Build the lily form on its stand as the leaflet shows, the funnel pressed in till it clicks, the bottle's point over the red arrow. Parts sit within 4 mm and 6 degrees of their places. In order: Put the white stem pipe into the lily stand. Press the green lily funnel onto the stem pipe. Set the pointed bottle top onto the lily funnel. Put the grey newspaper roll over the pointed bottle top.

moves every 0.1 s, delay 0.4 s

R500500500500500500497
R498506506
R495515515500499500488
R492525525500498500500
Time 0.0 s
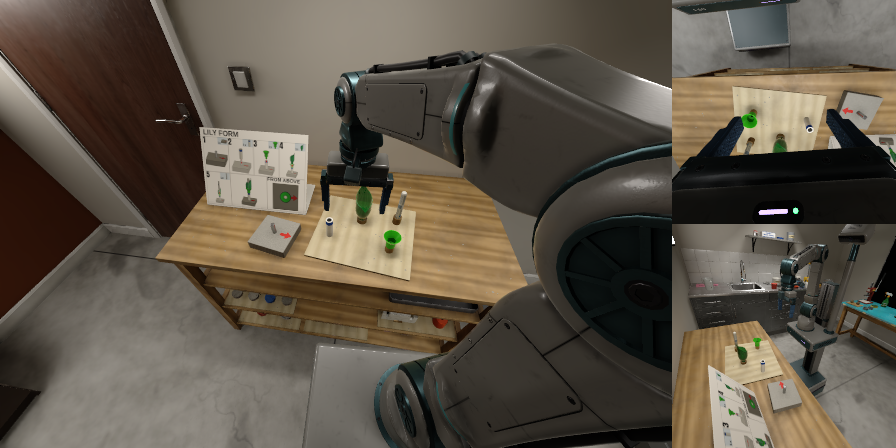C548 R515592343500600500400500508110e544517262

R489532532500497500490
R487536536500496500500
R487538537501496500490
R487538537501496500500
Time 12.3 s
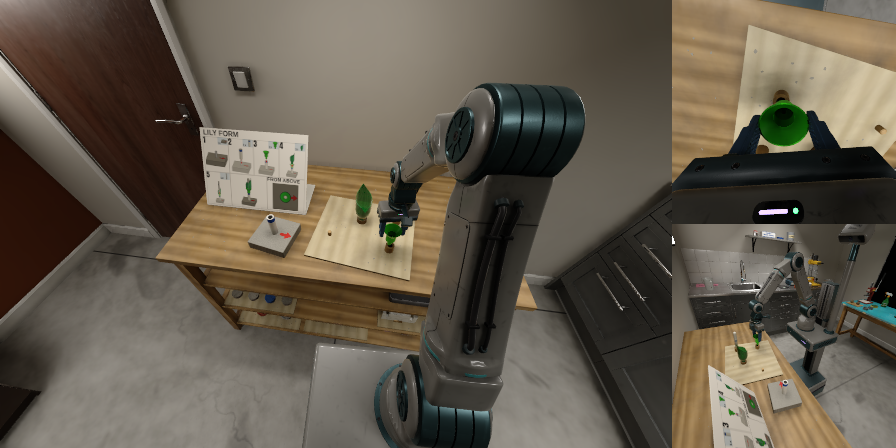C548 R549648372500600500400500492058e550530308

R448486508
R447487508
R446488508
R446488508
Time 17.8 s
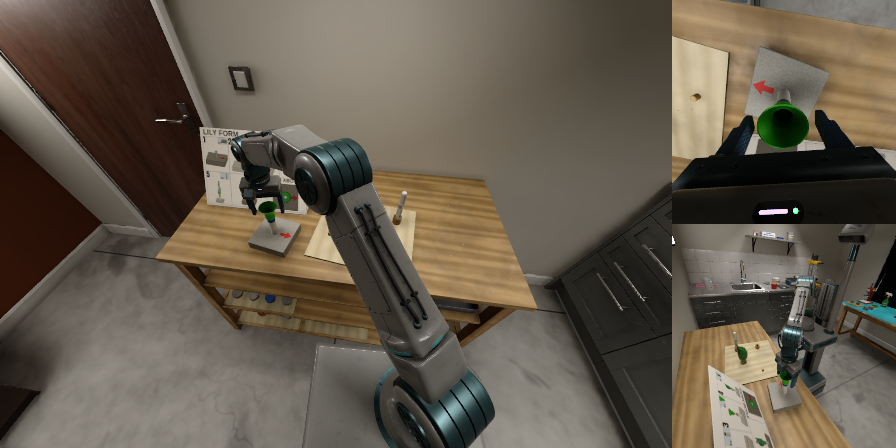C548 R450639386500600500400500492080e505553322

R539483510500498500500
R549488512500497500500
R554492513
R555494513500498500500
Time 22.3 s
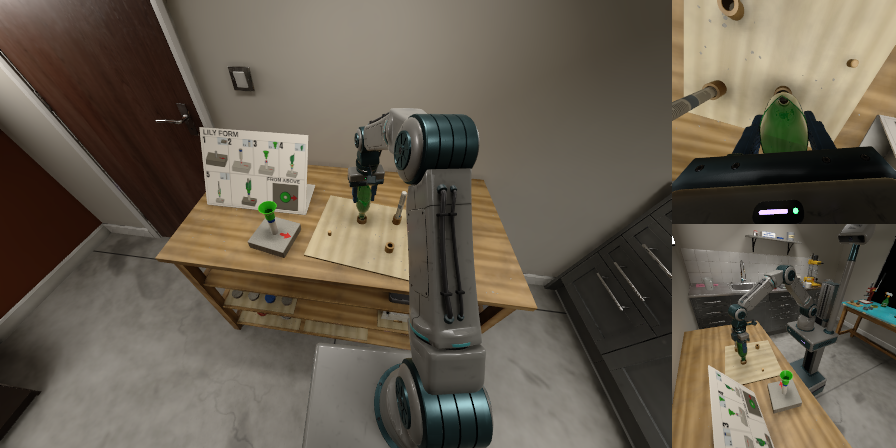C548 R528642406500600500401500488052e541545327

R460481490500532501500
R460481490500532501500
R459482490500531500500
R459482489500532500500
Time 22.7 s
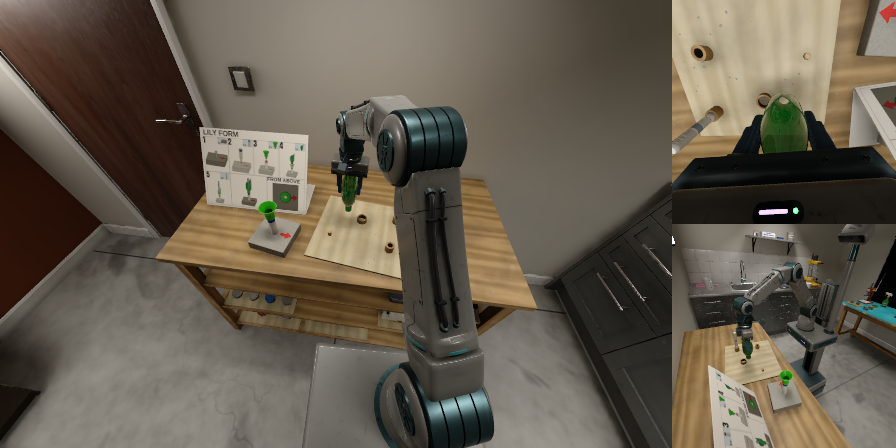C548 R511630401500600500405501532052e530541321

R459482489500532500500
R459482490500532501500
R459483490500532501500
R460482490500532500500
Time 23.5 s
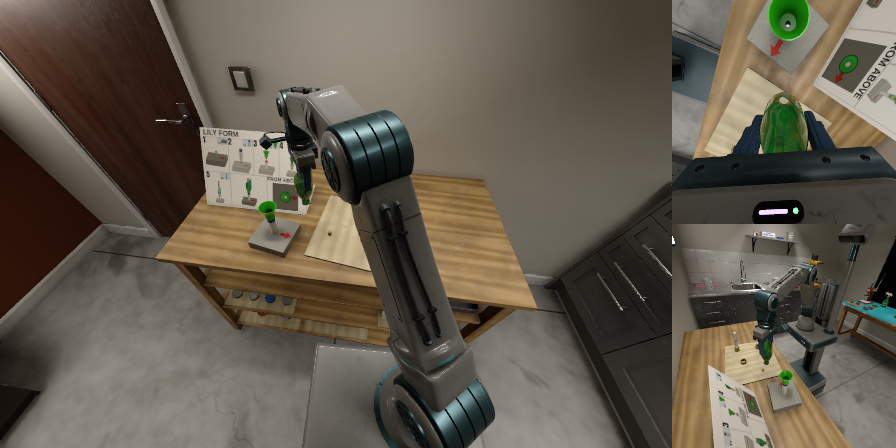C548 R476614392499600499472501596052e512541313

R467499491501520501500
R477506494500511500500
R488506497500505500500
hold
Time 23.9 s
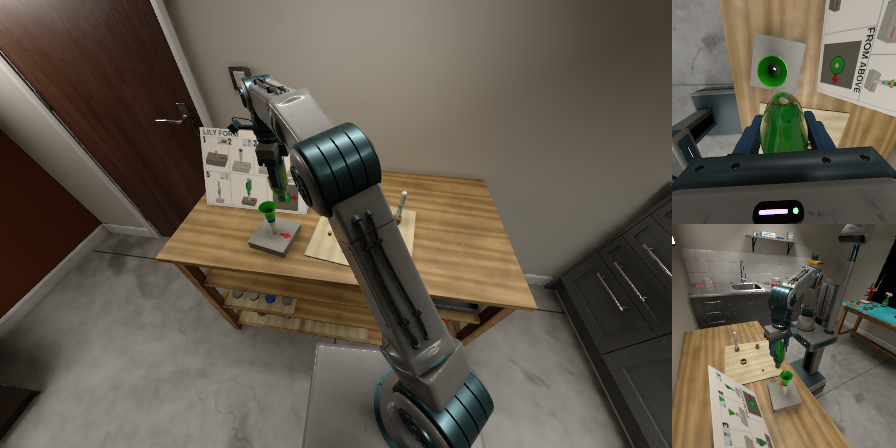C548 R458607388500600499517501598052e502545312

hold
R501500500
hold
hold
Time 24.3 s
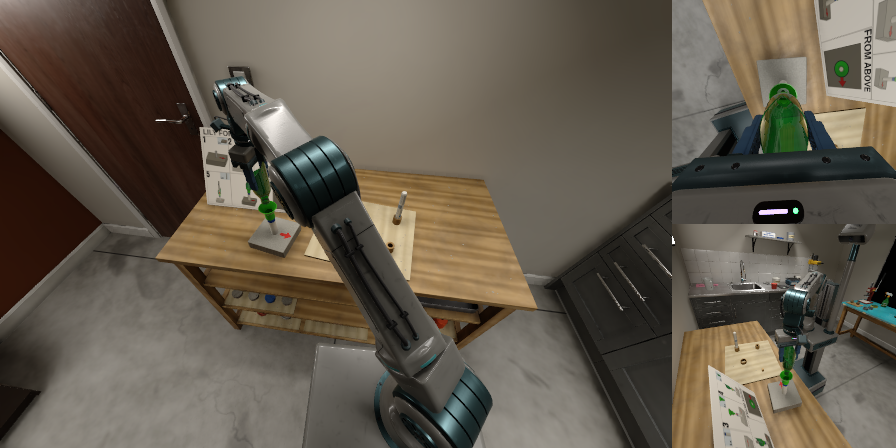C549 R450608385499600500532500595052e499548311

R501510499499500500500
R501520499
R500524499
R500522499
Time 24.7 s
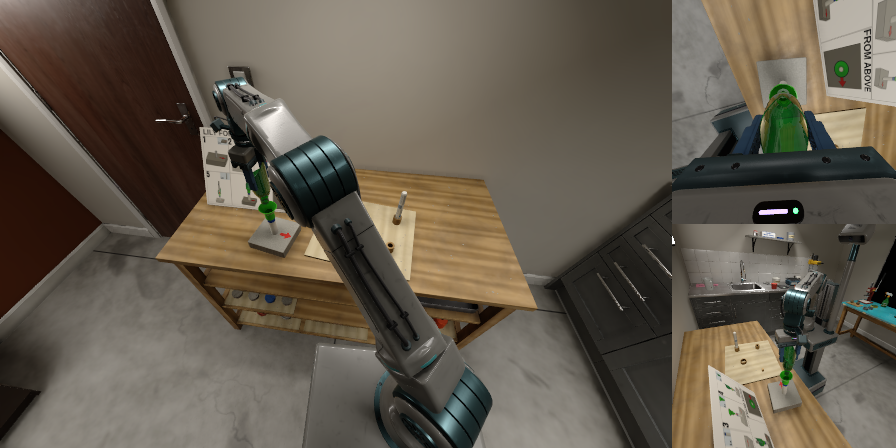C548 R450608386499600500532500595052e498548311

R500519499
R500516500
R500513500
R500510500
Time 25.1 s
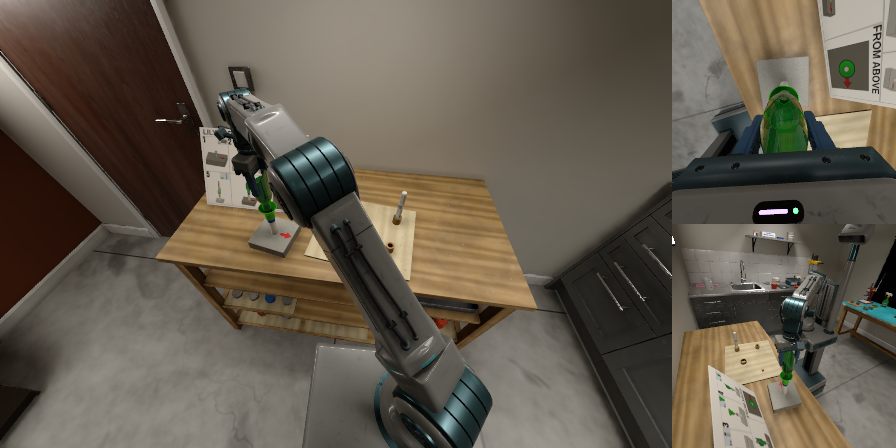C548 R450616385499600499532501595052e498549312

hold
R500502500
hold
hold
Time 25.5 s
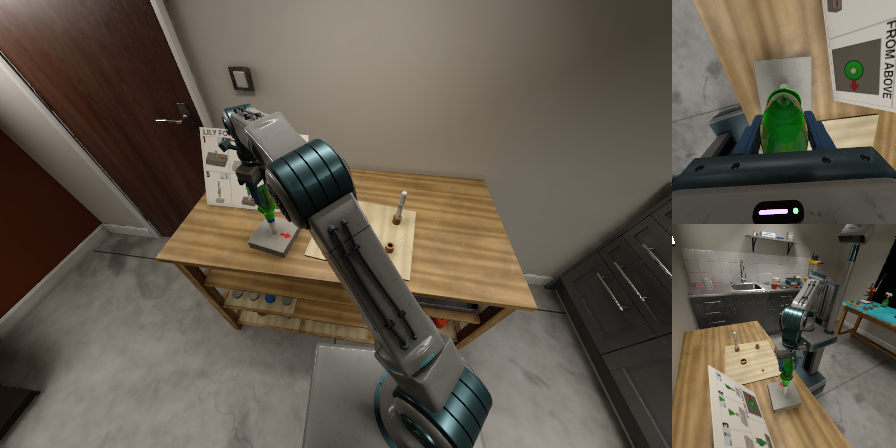C548 R450623385499600499532501595052e497549312

R500500500
hold
hold
hold
R500500500500500500533
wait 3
R500495500
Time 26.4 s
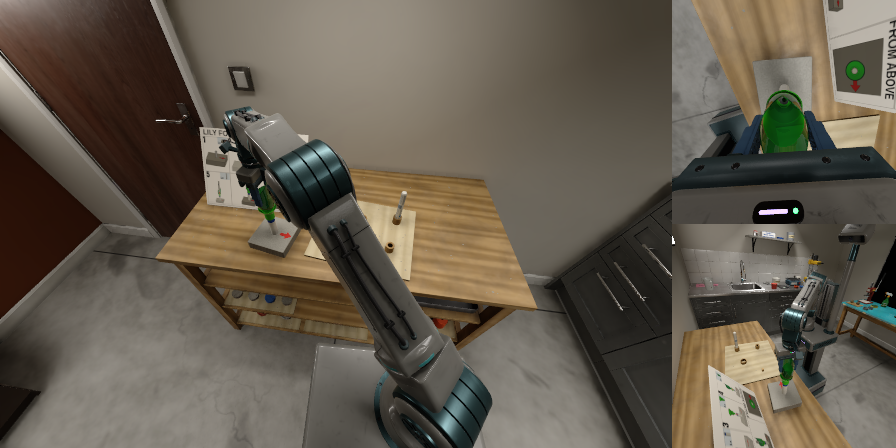C548 R450623385499600499532501595052e497549312

R501484500
R501471500500501500500
R501459500
R502456500
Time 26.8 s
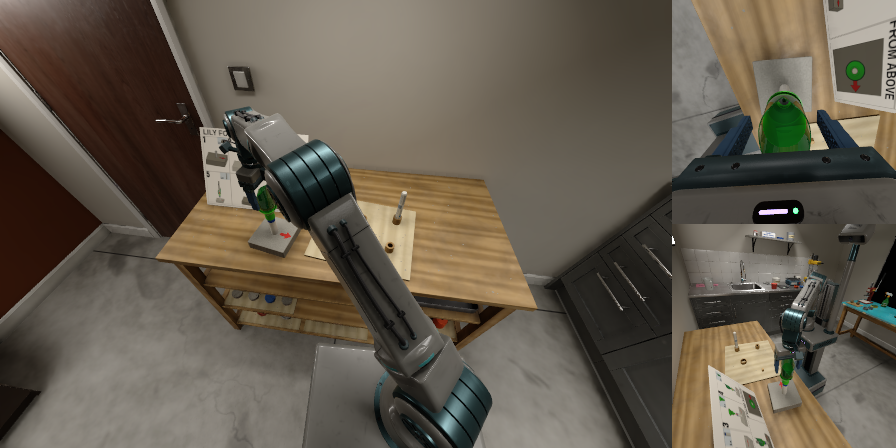C548 R450623385499600499532501595085e497549312

R504464500500499500500
R513476501500497499497
R529489504499494498500
R543498505499490497496
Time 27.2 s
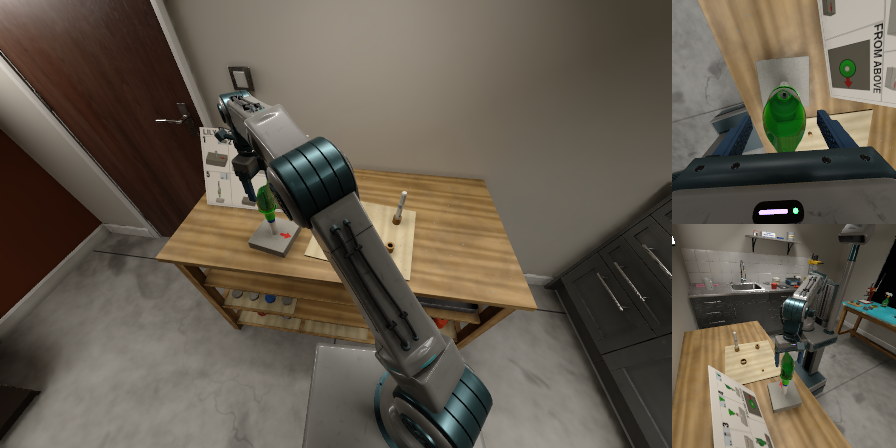C548 R450609385499600500533501594085e499547311

R550504506499485496500
R550507505499483495496
R550509506499483495500
R550510506500483495496
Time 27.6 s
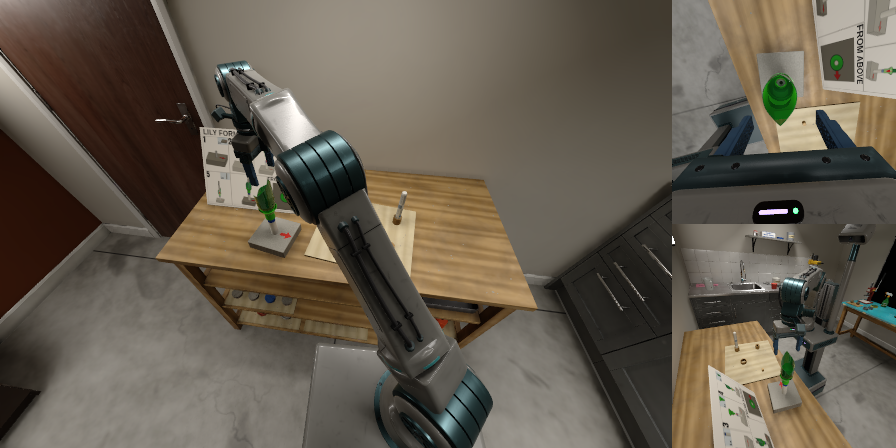C548 R457601386501600499529501596082e502545311

R551511506500482495500
R550512506500482494496
R550512507501483494500
R550512506501483495496
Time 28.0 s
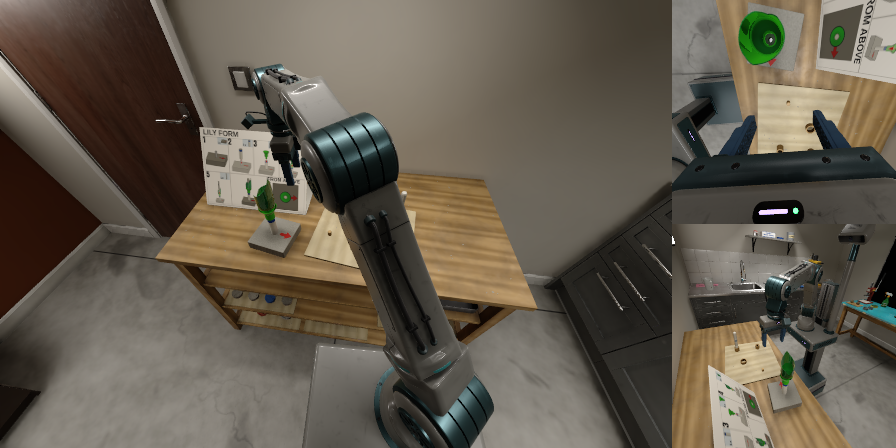C548 R481604389508600499502501600070e513537309

R550511506501482495500
R549512507502482495495
R549512507502483496500
R549512507502483496496
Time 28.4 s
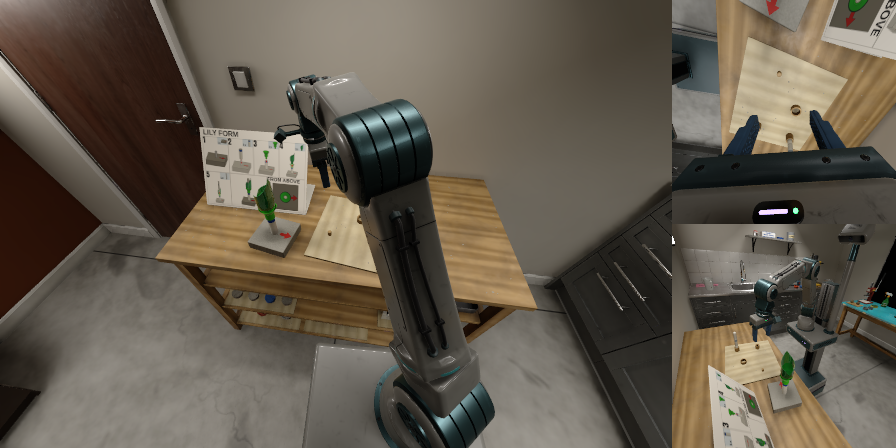C548 R502610392515599503476500597062e520533307

R549512508503483495500
R548514508503483496496
R548514508503482496500
R548515508503483496497
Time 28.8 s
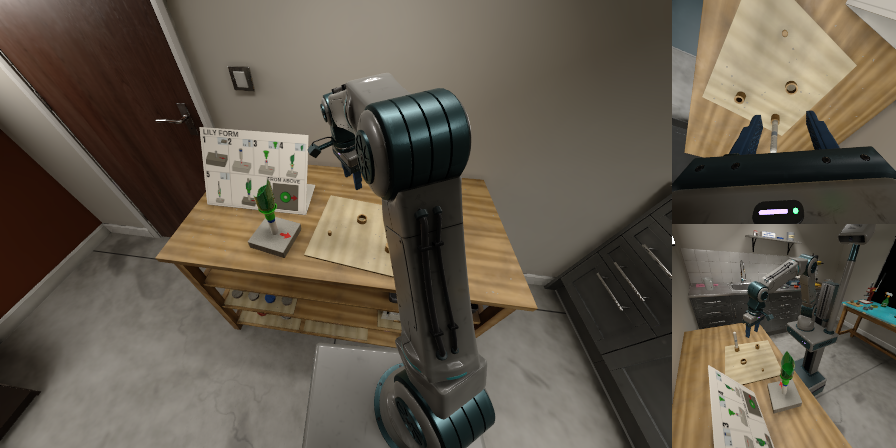C548 R521614394519598510454500589057e526531306

R546517508504484497500
R541519508503486497500
R531518507502491498500
R519515506501496499500
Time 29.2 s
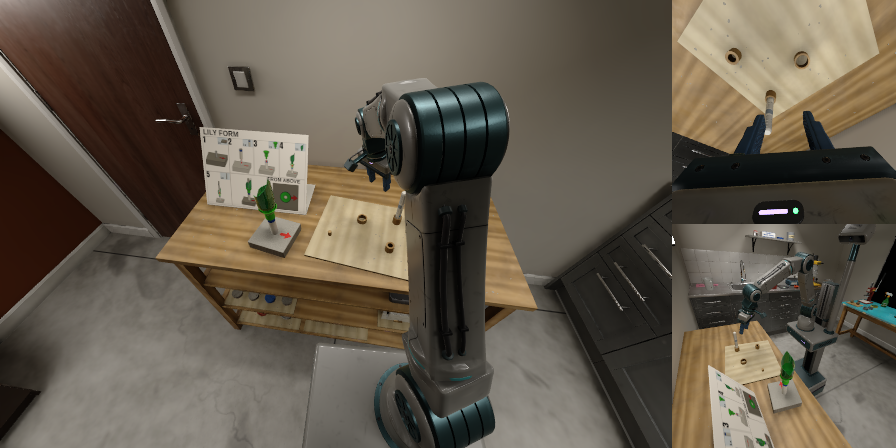C548 R544621398521596520430500571046e535529306

R508507503
hold
hold
R500500500
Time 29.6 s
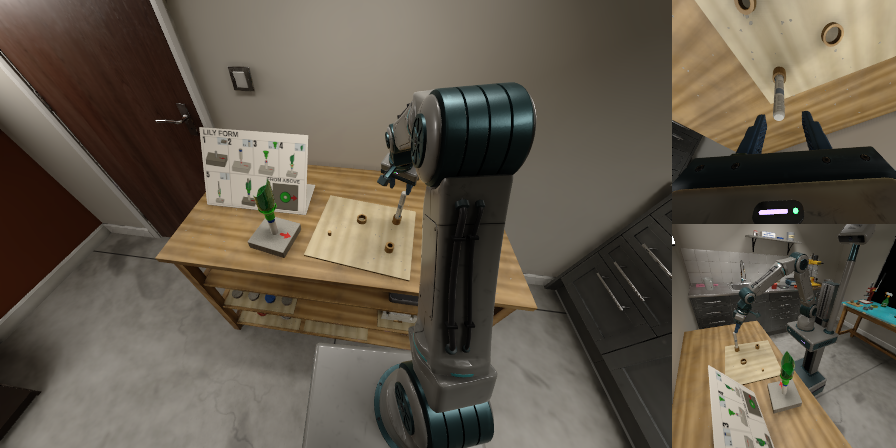C548 R560629402520594528419500558046e541531309

R502504501
R505513505
R507520508
R507522508
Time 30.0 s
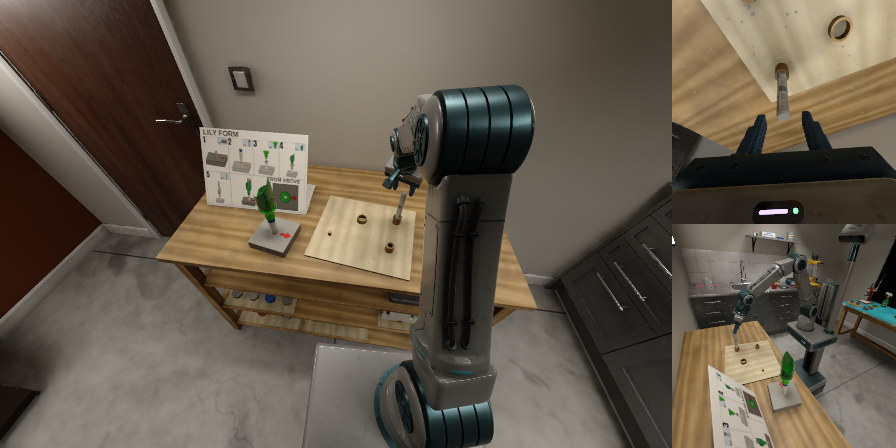C548 R561630402520594528418500558046e542531310

R505518505500500501500
R502509503
hold
hold
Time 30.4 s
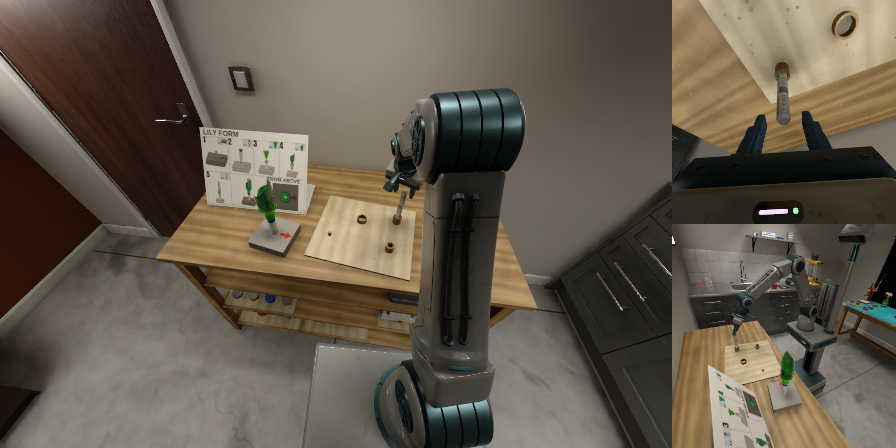C549 R563636404520594528418501558046e542534315

R500500499500500500466
hold
hold
hold
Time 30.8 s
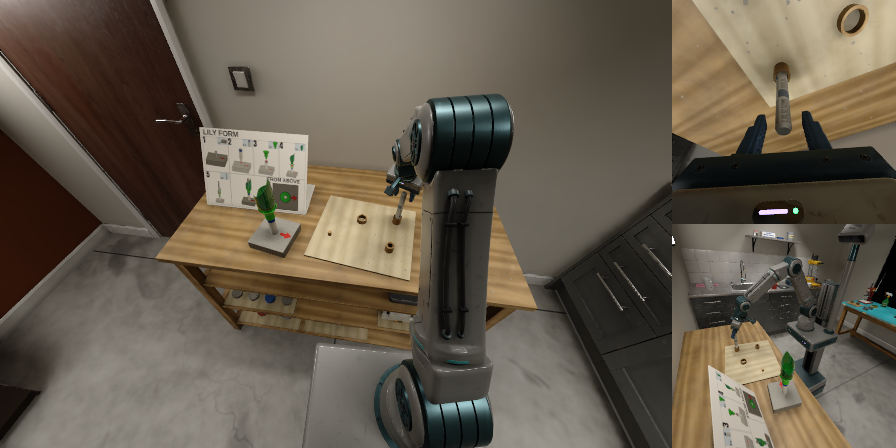C548 R564639406519594528418500558046e543536317

hold
hold
R500487500
R500475500
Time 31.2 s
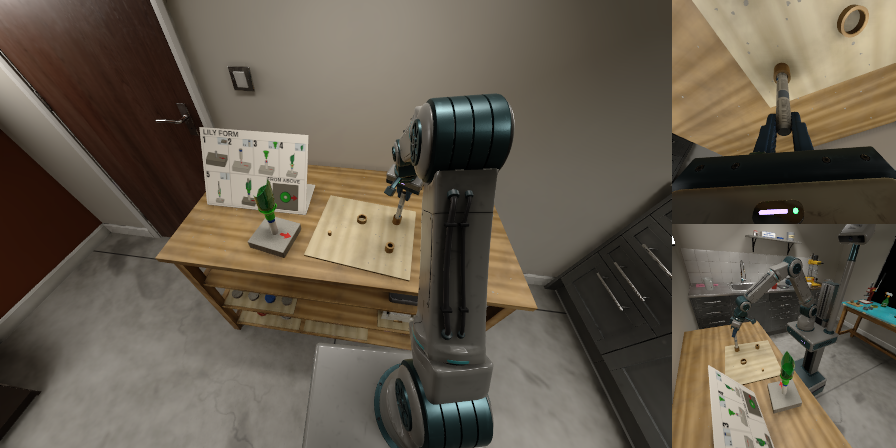C548 R564639405519594528418500558018e543536316

R497468499500499500500
R492468499500497500500
R479467497500492500500
R467468495500487500500
R462472494500483500500
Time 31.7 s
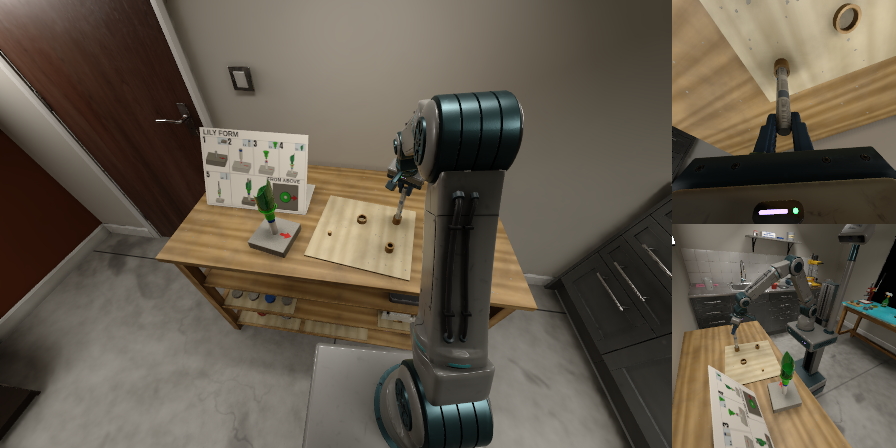C548 R564631405519594528418500557018e543533313

R463476495500482500500
R464478495500481500500
R462478495500481500500
R462479494500481500500
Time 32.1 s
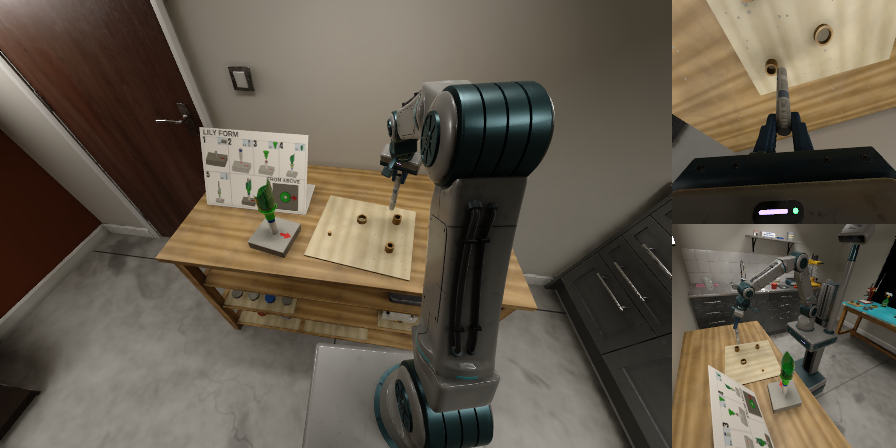C548 R554619404515594531411500545018e542529306

R462480494500481500500
R462481494499481500500
R461480494499482500500
R461480494500482501500
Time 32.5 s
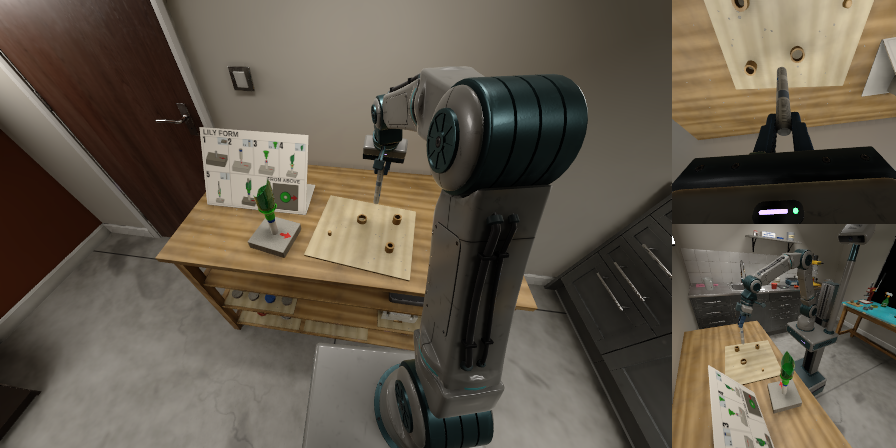C548 R537609402506594534402500518018e542525299

R462480494500481501500
R462480494500481500500
R462480494500481500500
R462480493500481500500
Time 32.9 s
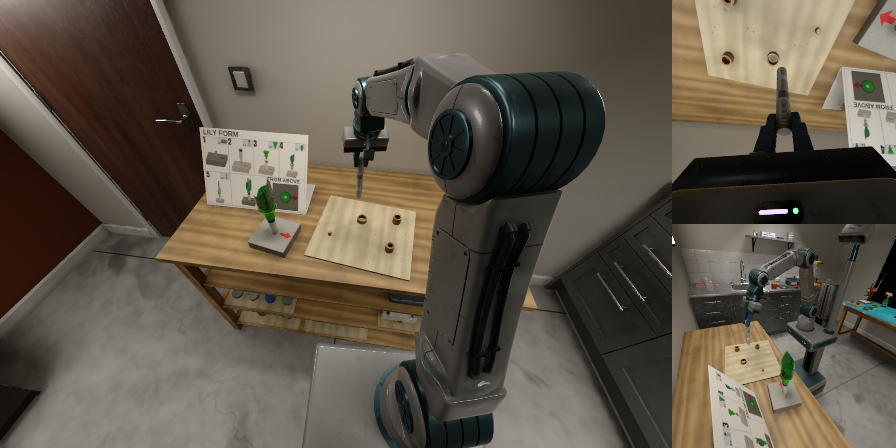C548 R521600399497594534400500490018e541524296

R462480493500481500500
R462481493500481500500
R462481493499482500500
R462480493499482500500
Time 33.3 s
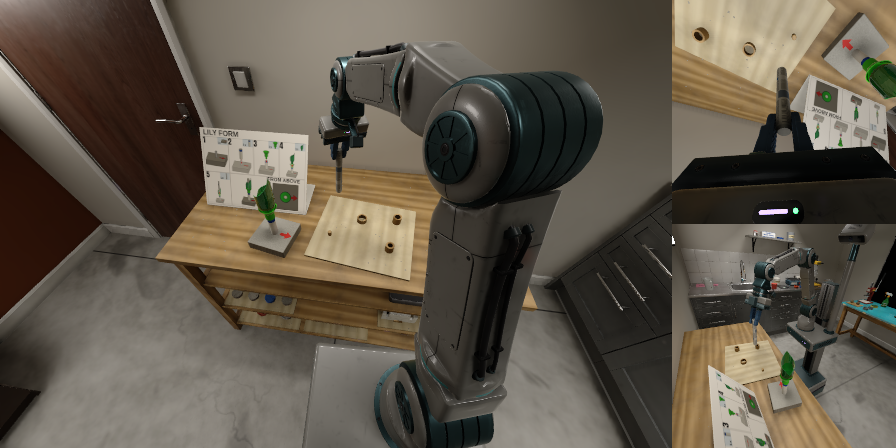C548 R504591396487594532407500462018e540523295

R462480493500481501500
R462481493500481501500
R462480493500481500500
R461481493500481500500
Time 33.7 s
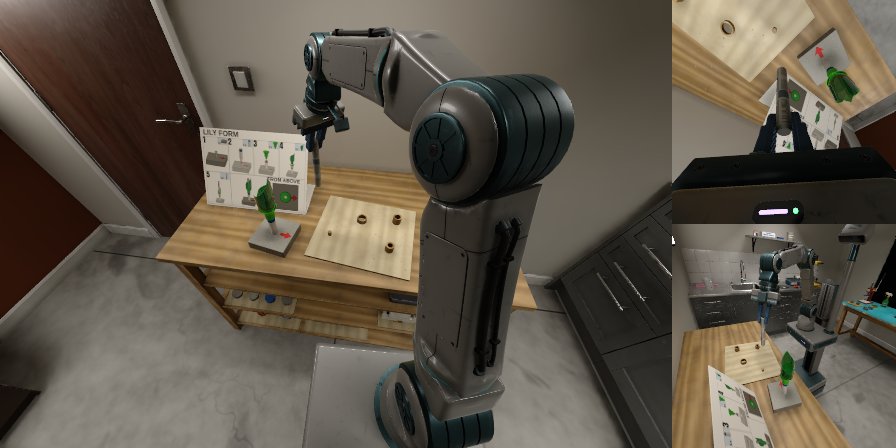C548 R486582392479594525424500435018e536525298

R461482492500482500500
R459483492500483500500
R458486492500484500500
R465494494500489500500
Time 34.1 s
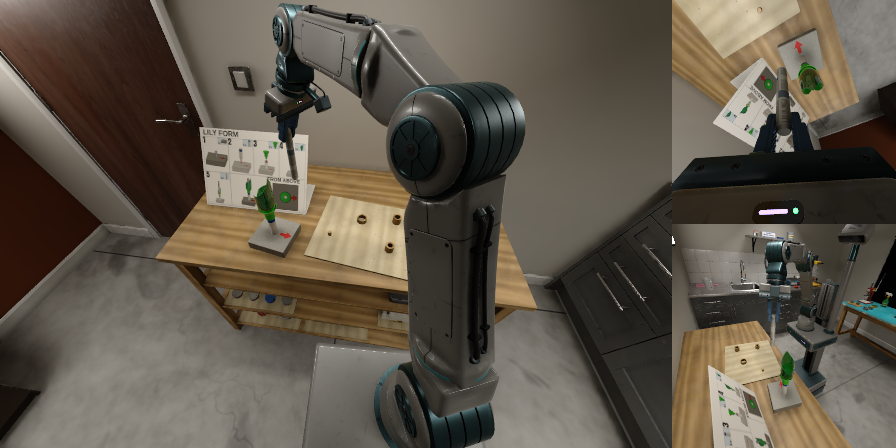C548 R469573389472594518445500416018e532529304

R475501495500494501500
R488503497
hold
R500500500500500500500
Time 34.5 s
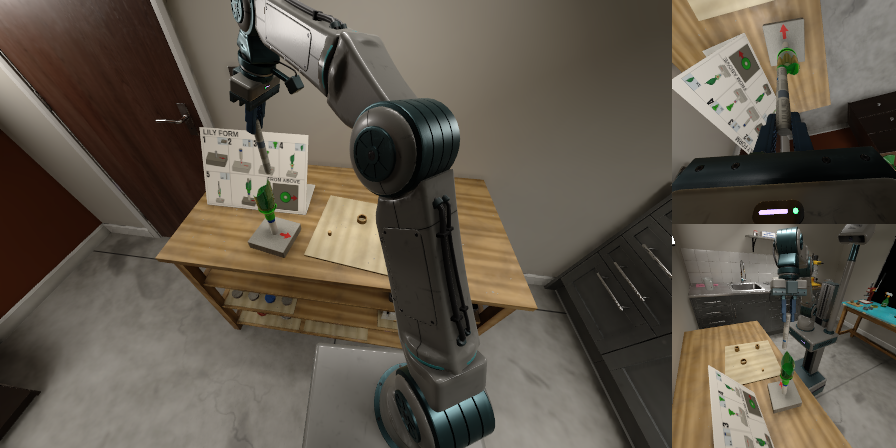C549 R452568386469594511465500406018e523536312

R500499500
hold
R501502500
R500512500
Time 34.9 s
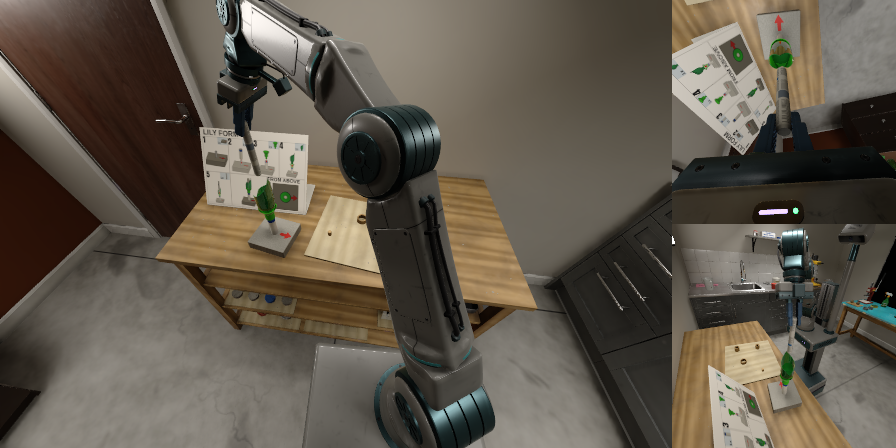C548 R449569385468594511467500406018e521537312

R499524501
R498537502500500501500
R498546502
R499550501
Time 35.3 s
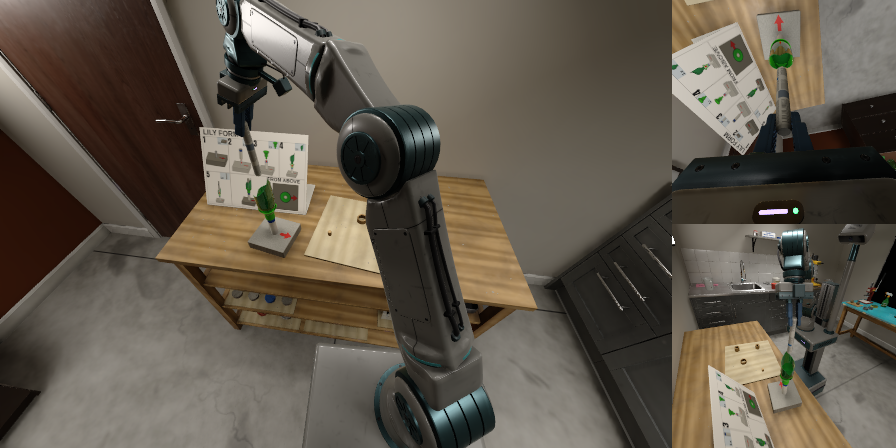C548 R449571385468594511467500406018e521536312

R499549500
R500541500
R501531500
R501523500
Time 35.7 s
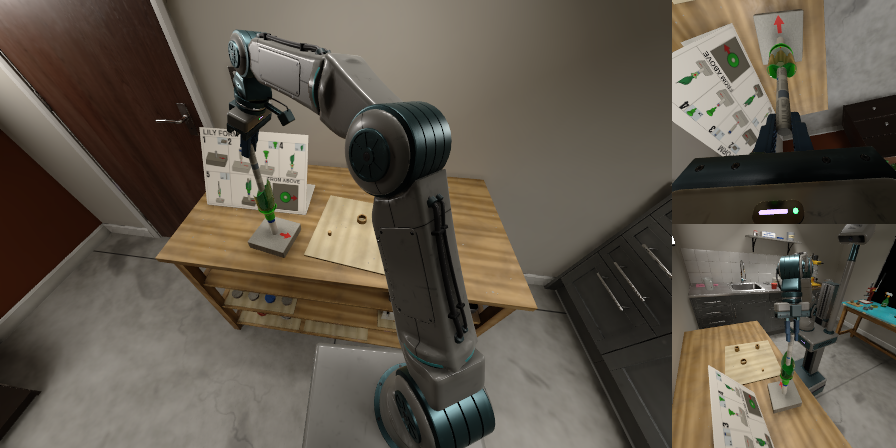C548 R448587386467594511467499406018e523535312

R501519500
R500517500
R500515500
R500513499
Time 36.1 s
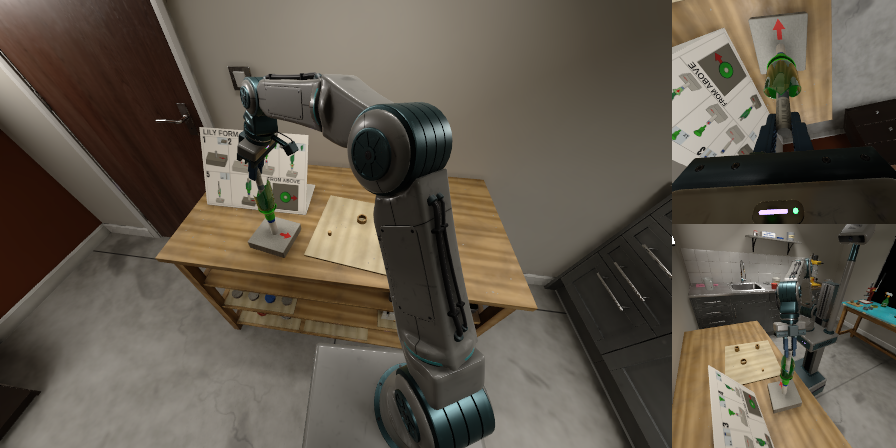C548 R448603386467594511467499406018e524536313

R501512499
R500507500
hold
hold
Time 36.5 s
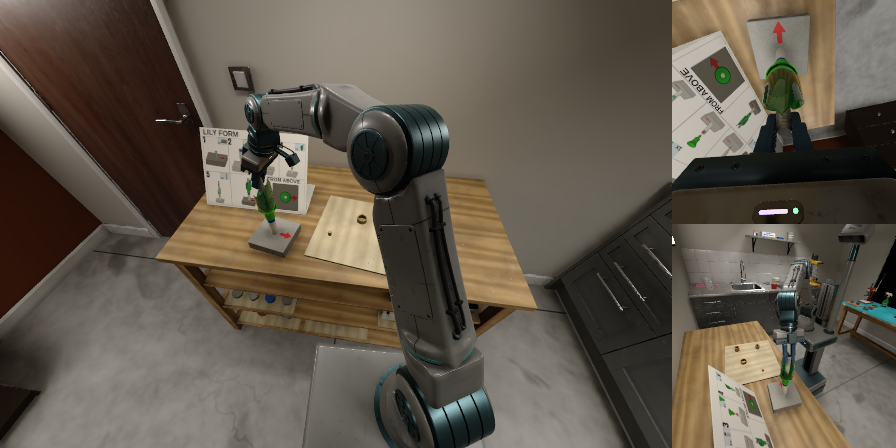C548 R448610386467594511467499406018e524537314

R500500500500500500500
hold
hold
hold
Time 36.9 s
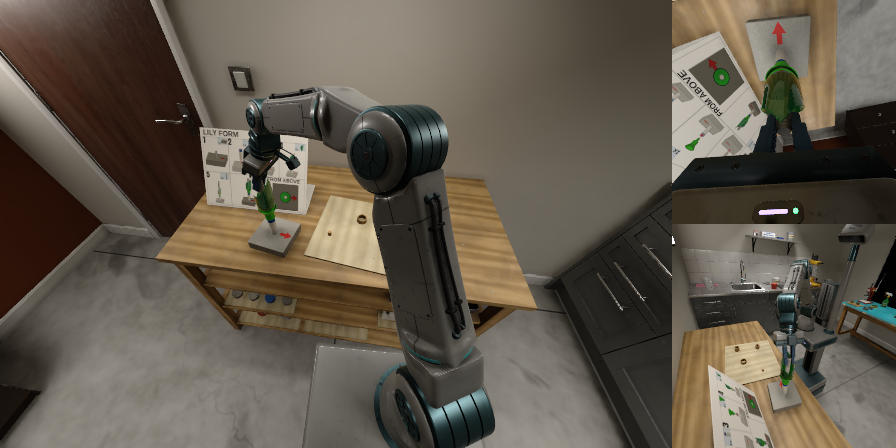C548 R448612386467594511467499406018e524537315

R500501500500500500510
R500501500500500500508
hold
R500499500
R501496500
R505489499
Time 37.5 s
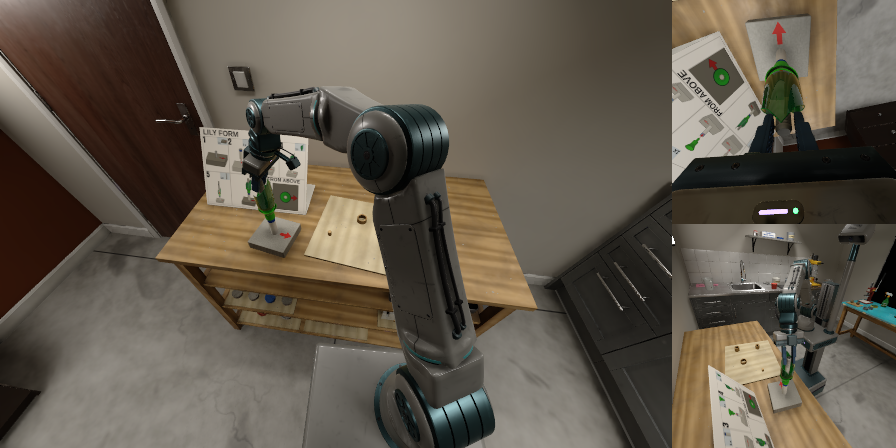C548 R448612386467594511467500406026e524537315

R509481497
R511472495
R512468493500500500523
R513468489
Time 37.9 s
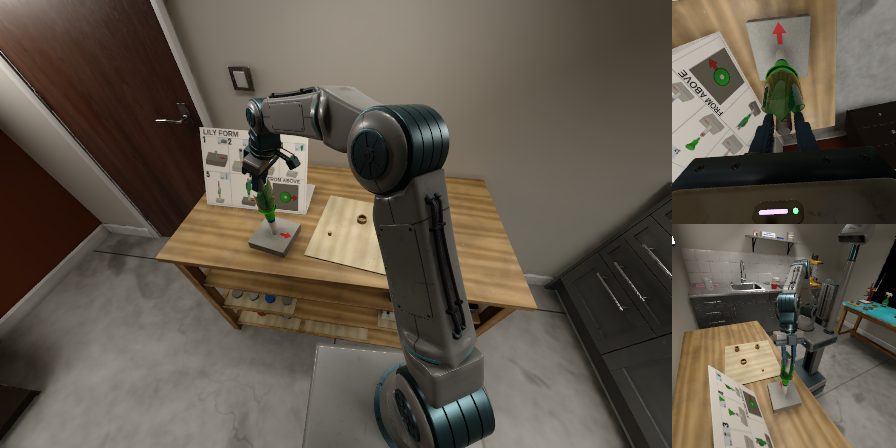C549 R449610386467594511467499406026e525537314

R514470484500500500540
R515473479500500500537
R514478478500500500533
R511484480
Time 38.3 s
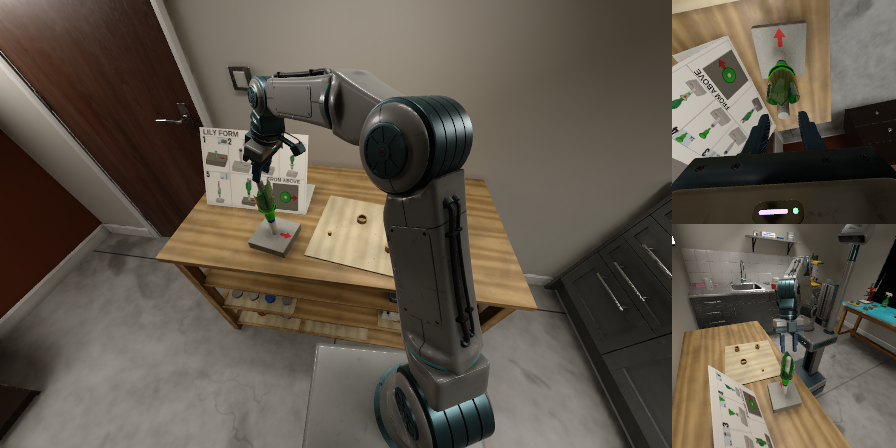C549 R454597382467594511467500406049e529532308

R507489486
R503495493
hold
hold
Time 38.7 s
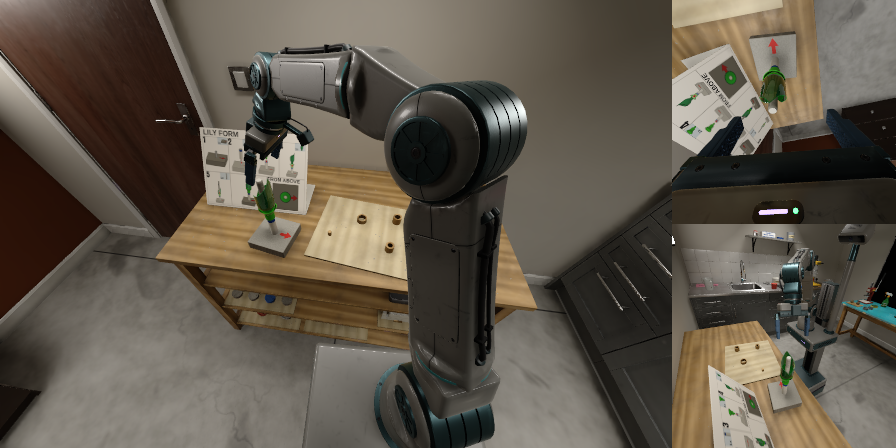C548 R459588375467594512467500406110e532527300

hold
hold
hold
hold
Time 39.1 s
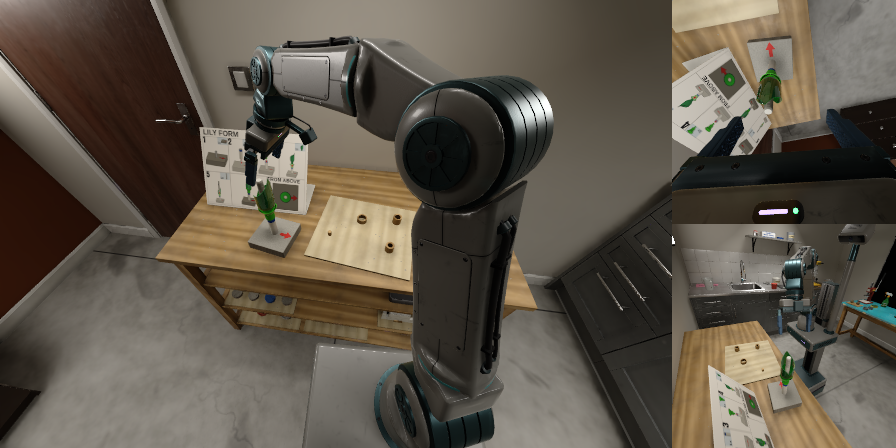C548 R460586372467594512467500406110e534525296

hold
hold
hold
hold
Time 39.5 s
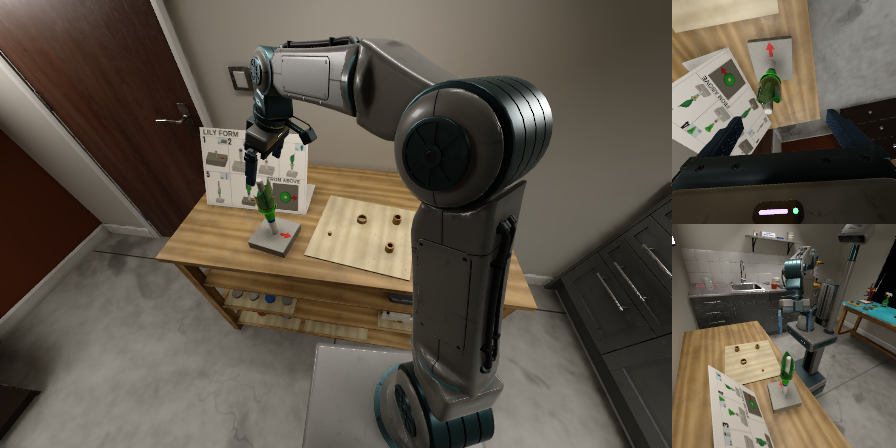C548 R460586372467594511467500406110e534525296

hold
hold
hold
hold
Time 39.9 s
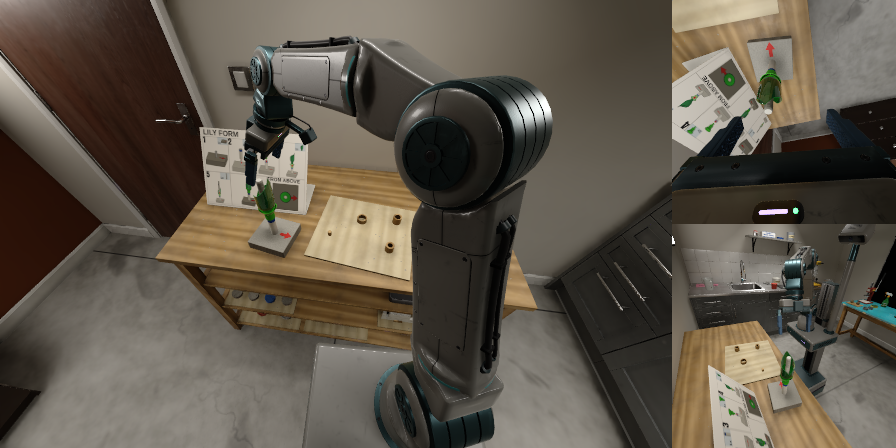C548 R460586372467594511467500406110e534525296

done
